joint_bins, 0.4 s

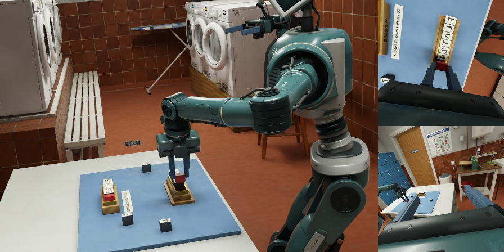R joints 7 44 69 133 -67 89 -6, 295 -355 407, 78 61 -9, 62 -79 0, 110. L joints 72 83 -78 119 -88 75 -32, 380 332 98, 9 -21 -97, -92 -40 0, 27. Torso joints 411. Base. Camera 21 1641 617, 23 -93 -27, -97 -22 -8

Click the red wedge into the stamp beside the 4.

128 128 128 128 128 128 128 255 126 127 127 128 126 125 129 3 128 128 128 128
